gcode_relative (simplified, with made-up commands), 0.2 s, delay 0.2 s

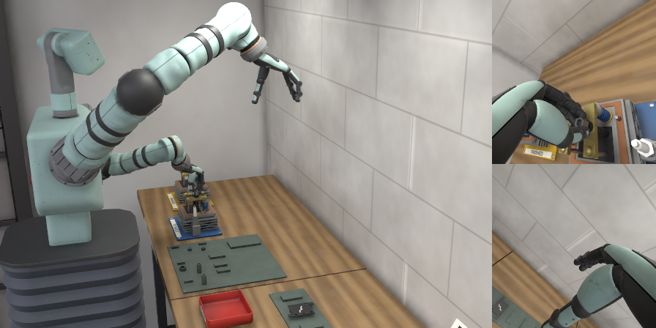R 485 -284 1464, 0 0 -100, 100 0 0, 81, tips 13 -10 103, 18 89 104, 3 90 105. L 379 345 1024, -1 0 -100, -79 -61 0, 7, tips 12 -27 104, 20 -48 105, 6 -47 105. Base. Camera 85 -1640 1756, 22 93 -30, 97 -24 -3

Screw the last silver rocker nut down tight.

T1 G91 G1 X-0.1 Y0.4 Z0.1
T2 G91 G1 X0.0 Y0.0 Z0.0 A0.0 B0.0 C-24.4 S0.0
T2 M100 (thumb) 0.1 -3.0 -1.1
T2 M100 (index) -0.1 2.4 -0.4
T2 M100 (middle) -0.2 1.3 -0.1
